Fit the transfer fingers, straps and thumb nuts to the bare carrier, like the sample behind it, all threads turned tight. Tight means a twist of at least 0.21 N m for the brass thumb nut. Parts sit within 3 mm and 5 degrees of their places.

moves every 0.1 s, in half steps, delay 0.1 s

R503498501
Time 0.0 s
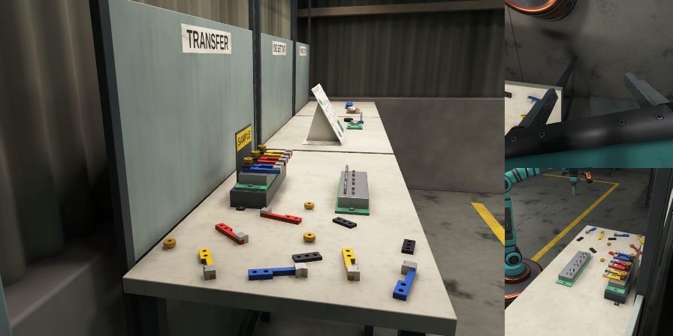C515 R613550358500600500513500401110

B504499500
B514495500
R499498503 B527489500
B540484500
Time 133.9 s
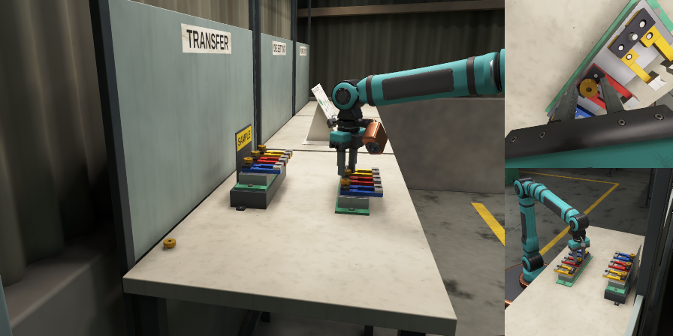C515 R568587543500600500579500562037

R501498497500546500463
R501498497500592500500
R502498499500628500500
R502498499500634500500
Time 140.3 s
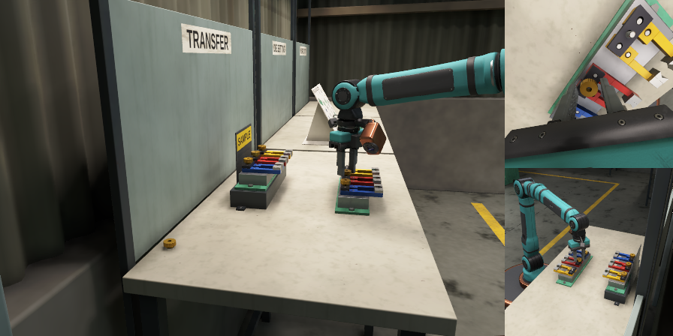C515 R568586543500600500580500560037

hold
hold
R503498497500546500463
R503498497500594500500
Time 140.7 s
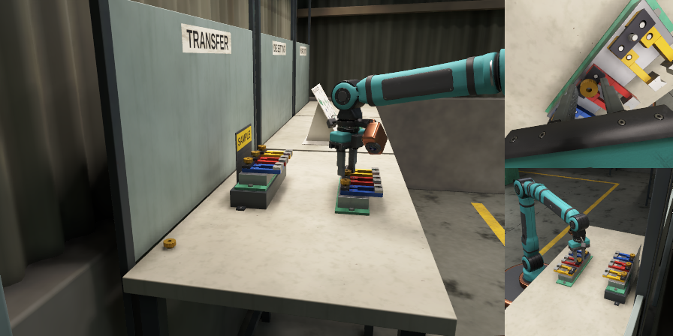C515 R568587543500600500579500561037

R501496497500628500500
R502496499500636500500
R502496499500636500500
R502496499501636502500
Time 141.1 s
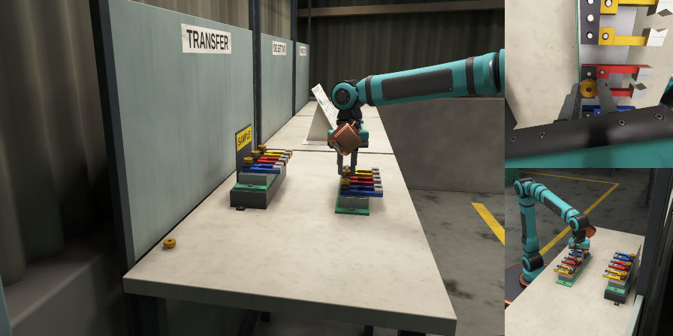C515 R568587543501600500600499491026

R502496499501636502500
R502496499501634502500
R501496497500634500500
R501496497502636499500
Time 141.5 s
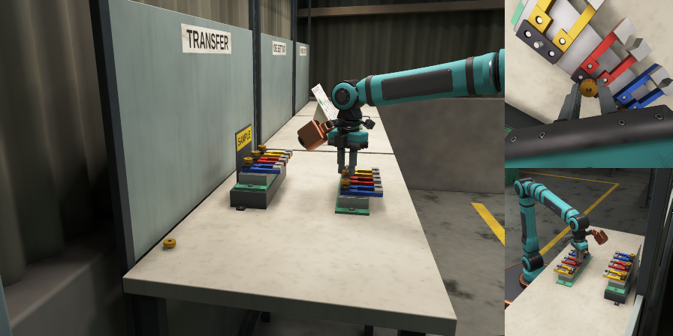C515 R568587543500600500560500420026

R501496497502636499500
R502496499503636501500
R504496499503636501500
R504496499502636499500
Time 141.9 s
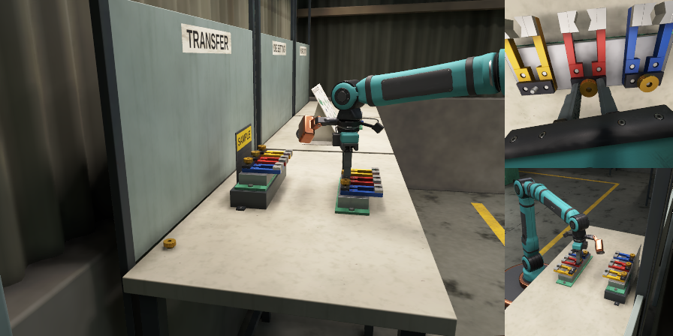C515 R568587543500600500481500402026

R504496499502636499500
R501496497502634499500
R501496497502634499500
R501496497502636499500
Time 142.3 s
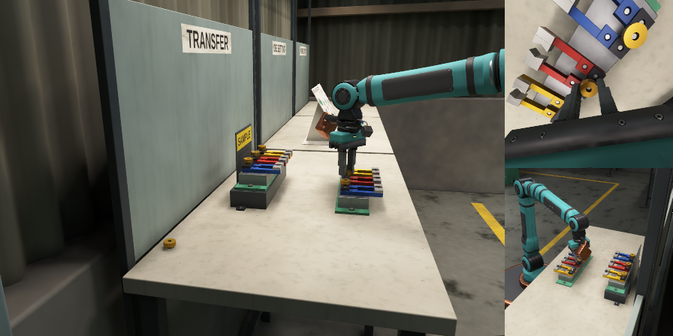C515 R568587543500600500414500449026

R502496499500636500500
R504496499500636500500
R504496499500636500500
R501496497500636500500
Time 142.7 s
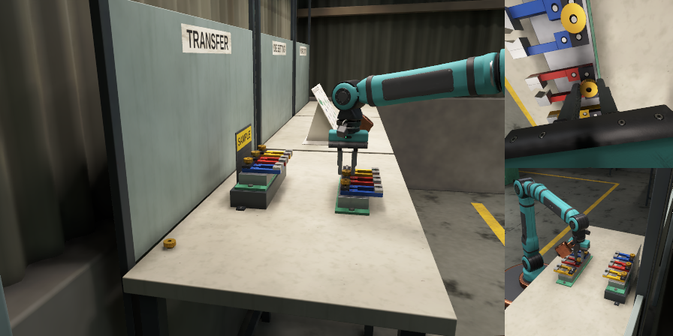C515 R568587543500600500404500529026

R501496497500636500500
R501496497500634500500
R501496497500634500500
R501496497500636500500
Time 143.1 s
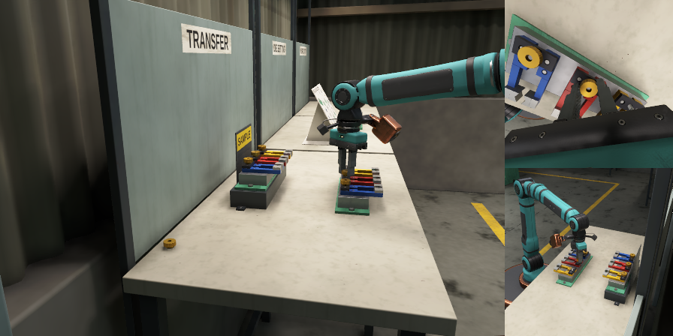C515 R568587543500600500458500591026

R502494499500636500500
R502494499500628500500
R502494499500588500500
R502494499501544502500
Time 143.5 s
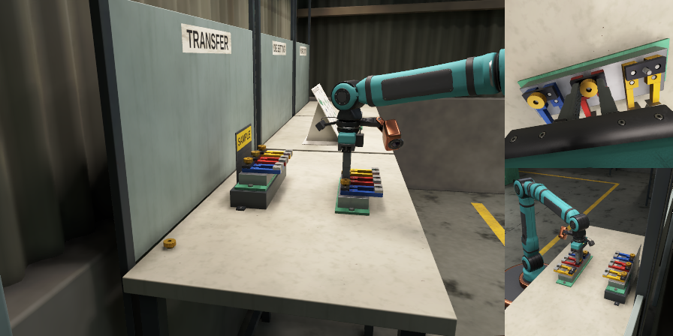C515 R568587543501600500536500593026

hold
hold
hold
R501494497500454500511
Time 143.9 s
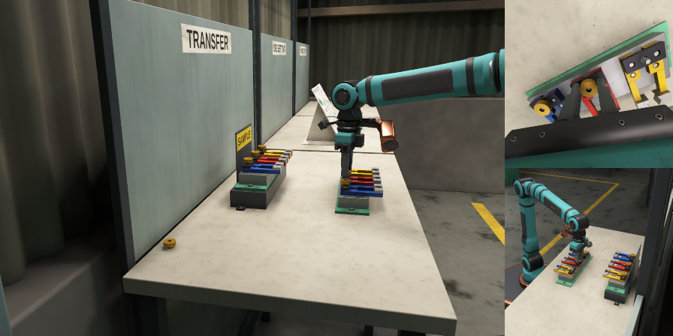C515 R568587543500600500546500589026

R501494497500408500500
R501494497500374500500
R501494497500366500500
R502494499500364500500
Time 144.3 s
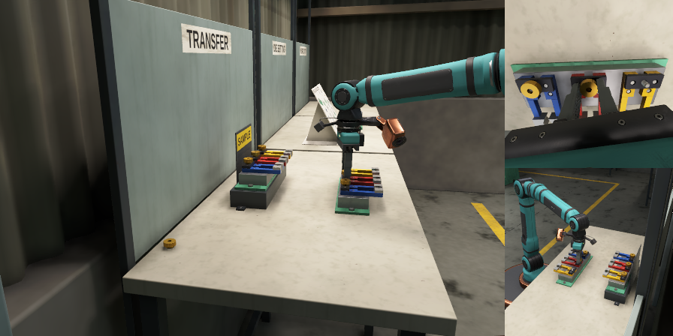C515 R568587543500600500494500600028

R504496499500364500500
R504500499500364500500
R503498497500364500500
R501498497500364500500
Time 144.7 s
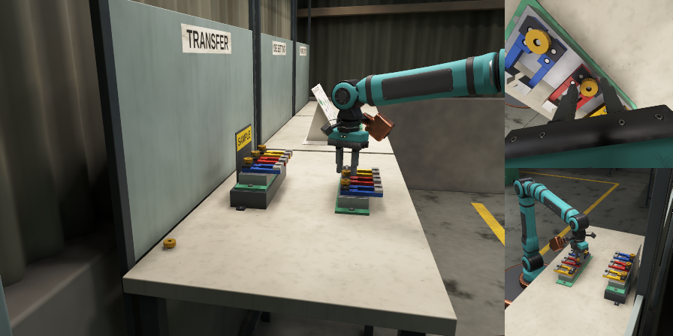C515 R568587543500600500422500562037

R501498497501364502500
R502498499501364502500
R504496499501364502500
R502496499500366500500
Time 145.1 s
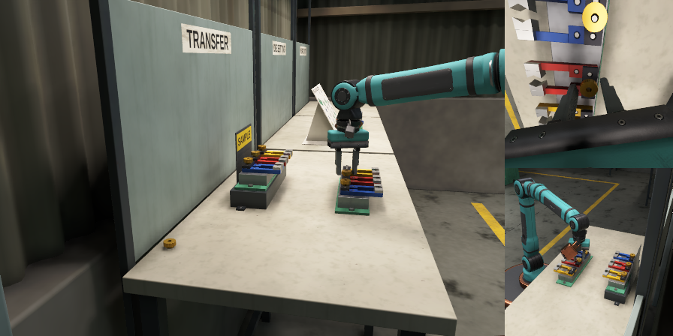C515 R568587543500600500401500483037

R501498497500366500500
R501498497500366500500
R504498499501364502500
R504496499501364502500
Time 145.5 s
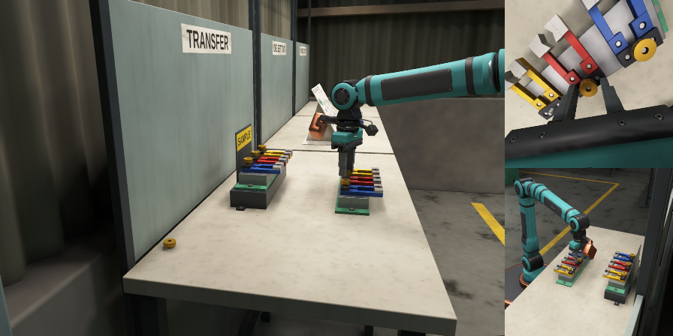C515 R568587543501600500446500416037

R502496499501364502500
R501496497500364500500
R502498499498364501500
R502498499498364501500
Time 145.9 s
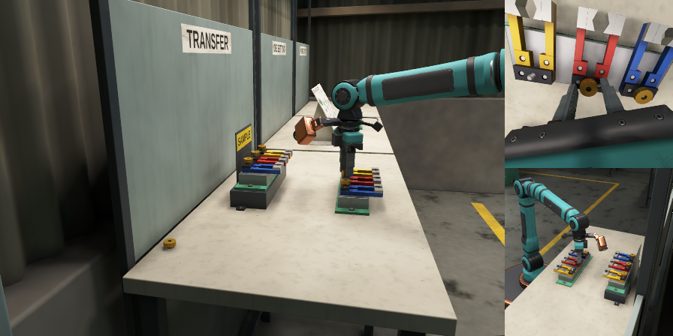C515 R568587543500600501527501404037

R502498499498366501500
R501498497500366500500
R503496497500366500500
R504496499500364500500
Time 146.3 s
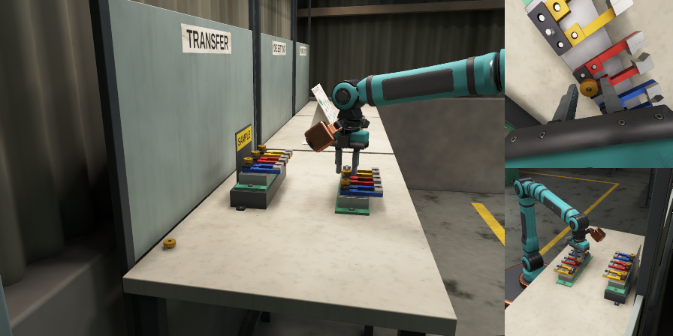C515 R568587543500600500589500455037

R502496499499364498500
R502498499499364498500
R501498497499372498500
R501498497500412500500
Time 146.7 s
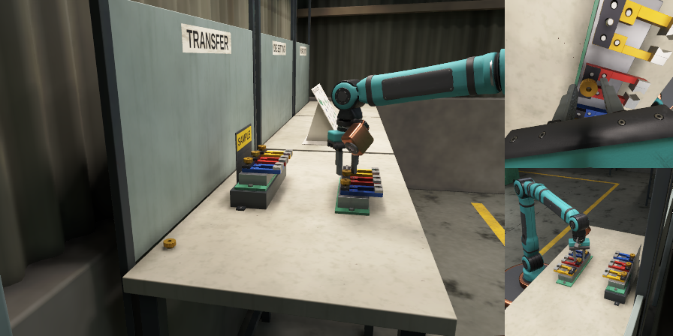C515 R568587543500600500593500537037

R501498497500456500500
hold
hold
hold
